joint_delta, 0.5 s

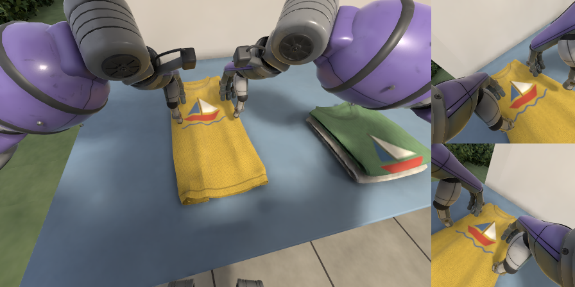R joints 115 40 -69 115 62 -77 54, 540 -38 61, -5 12 -99, 93 37 0, 55, tips 15 12 124, 21 82 125, 4 82 126, -12 82 122. L joints 104 40 -57 125 49 -100 75, 523 88 61, 1 -12 -99, -100 -7 0, 54, tips 15 -12 124, 21 -82 125, 4 -81 125, -12 -82 122. Torso joints 251. Base. Head 0 52. Camera 206 0 325, 62 0 -79, 0 -100 0

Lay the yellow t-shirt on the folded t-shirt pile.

R492492495497477497528501t500500500i500500500m500500500r500500499 L487500498514489488534500t500500500i500500500m500500500r500500500 B500500500
